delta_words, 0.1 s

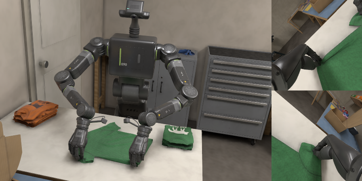R -213 813 1118, -1 100 -1, -18 -1 -98, 0, tips 14 43 124, 21 47 125, 5 51 126, -13 47 122, -27 49 110. L 46 814 1093, 0 100 -2, 37 2 93, 0, tips 14 -37 126, 25 -48 125, 6 -50 126, -10 -43 56, -22 -42 51. Base. Camera 1590, 3 37 93, 100 -7 0

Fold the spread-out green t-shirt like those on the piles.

R right 2 up 15 away 5 tipnear 1t505534482i497481491m500489494r500500500l500500500 L right 2 up 3 away 2 tipnear 2 tipleft 1t505461481i493517492m498517490r500500500l501501500 B500500500
